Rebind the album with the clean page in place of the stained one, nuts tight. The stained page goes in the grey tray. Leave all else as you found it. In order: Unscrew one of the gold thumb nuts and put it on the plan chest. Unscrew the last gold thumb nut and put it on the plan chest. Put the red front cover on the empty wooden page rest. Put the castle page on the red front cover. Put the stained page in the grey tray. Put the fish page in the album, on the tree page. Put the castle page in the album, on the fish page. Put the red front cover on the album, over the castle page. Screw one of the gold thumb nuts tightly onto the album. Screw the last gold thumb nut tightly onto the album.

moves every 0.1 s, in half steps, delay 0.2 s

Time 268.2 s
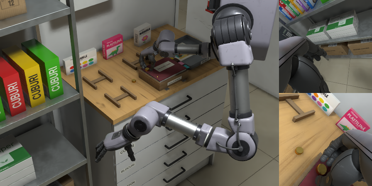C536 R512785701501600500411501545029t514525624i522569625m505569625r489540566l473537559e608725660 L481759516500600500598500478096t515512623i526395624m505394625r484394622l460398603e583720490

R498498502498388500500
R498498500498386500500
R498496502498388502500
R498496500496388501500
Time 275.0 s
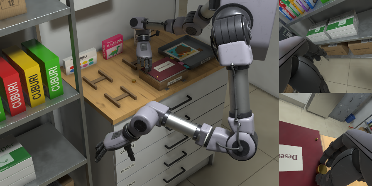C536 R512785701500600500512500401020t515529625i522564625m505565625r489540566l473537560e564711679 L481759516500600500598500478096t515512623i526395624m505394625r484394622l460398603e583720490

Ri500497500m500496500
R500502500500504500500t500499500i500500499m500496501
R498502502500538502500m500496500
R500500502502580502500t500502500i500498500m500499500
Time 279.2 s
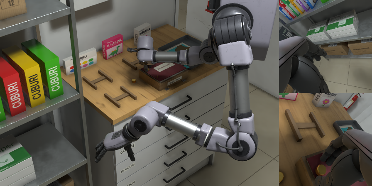C536 R512785701501600500509500600027t515526624i522568626m505568625r489540564l473538558e586728645 L481759516500600500598500478096t515512623i526395624m505394625r484394622l460398603e583720490

Rt500503500i499494500m500495500
Rt500503500i499494500m500495500
Rt500499500i500499499m500495500
Rt500504499i500496499m500499499
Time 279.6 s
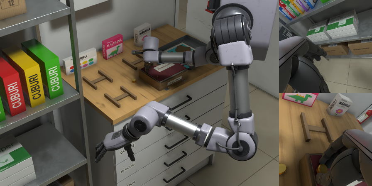C536 R512785701500600500502500600017t515530624i522562626m505562625r489540566l473537559e587728645 L481759516500600500598500478096t515512623i526395624m505394625r484394622l460398603e583720490

Rt501515495i499491497m500495497r500500498l500500498
R502500500500518500500t502521493i499488496m500492496r500500497
R502500500500560498500i499488496r500500497l500500497
R500500500500596498500i499487496r500500497
R500500500500610500500t502520493m500492497r500500497l500500498
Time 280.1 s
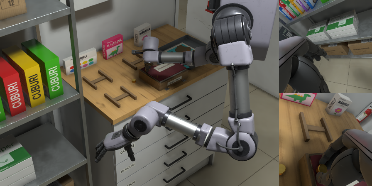C536 R512786701500600500507500600014t516532624i522561626m505560625r489540564l473537558e586728645 L481759516500600500598500478096t515512623i526395624m505394625r484394622l460398603e583720490

R500500500500610500500t504523492i499487495m500491496r500500497l500500498
R500500498500612498500t505525491i499486495m500490495r500501497l500500498
R502500498500594498500t506526490m500489495r500501497l500501498
R502498498500552498500t507527489i499485494m500488494l500501498
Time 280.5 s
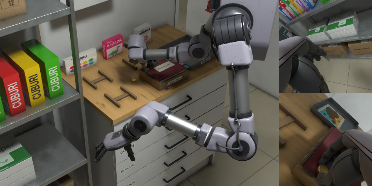C536 R512786702499600500580501560013t513532624i522560625m505560625r489540560l473537555e561720651 L481759516500600500598500478096t515512623i526395624m505394625r484394622l460398603e583720490

Rr500501498l500501498
hold
Rr500501499l500501499
Rt504517495i499491497m500493497
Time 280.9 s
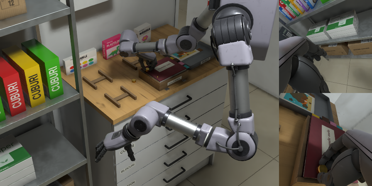C536 R512785702500600500595500530013t513532624i522560625m505560625r488542557l473539552e555717654 L481759516500600500598500478096t515512623i526395624m505394625r484394622l460398603e583720490

Rt501503500i500498500m500499500l500500501
Rt500499500i500501500m500501500r500499501l500499501
R500496498
R500494500500482502500t500500499i500500499m500501499
R500496500500440502500i500500499m500501500
R500500500498404500500t500496500i500503500m500504500
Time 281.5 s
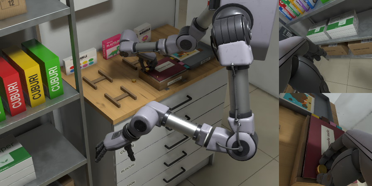C536 R512785701500600500595500531017t513530624i522563626m505561625r488541557l473538553e557718653 L481759516500600500598500478096t515512623i526395624m505394625r484394622l460398603e583720490

R500502498500392500500t501494500i501508500m500507500r500499504l500500503
R500500500502388502500i501507500r500499505l500499505
R502500500502388502500i500504500m500503501r500499506l500499505
R500500502502406500500t501504501i500495500m500497501r500500506l500500504
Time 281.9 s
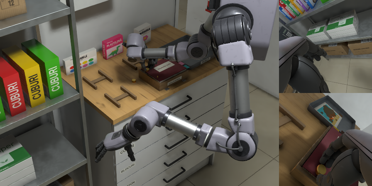C536 R512785701500600499553501585026t514526624i522568625m505567624r489540559l473538554e575726646 L481759516500600500598500478096t515512623i526395624m505394625r484394622l460398603e583720490

R498502502502448500500i500495500
R498504500500484502500t501505500i499494500m500495500
Rt500505500i499495500m500495500
Rt500505500i499495500m500495500
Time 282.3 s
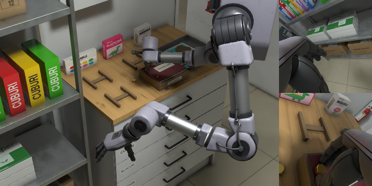C536 R512785701501600500502500600022t515528625i522565625m505565625r489540566l473538559e587728645 L481759516500600500598500478096t515512623i526395624m505394625r484394622l460398603e583720490

Rt500499500i500499500m500495500
Rt500504499i500497499m500498499
R500502500500518500500t501515495i499492497m500494497r500500498l500500499
R500502500500560500500t502523492i499488496m500491495r500500497l500500497
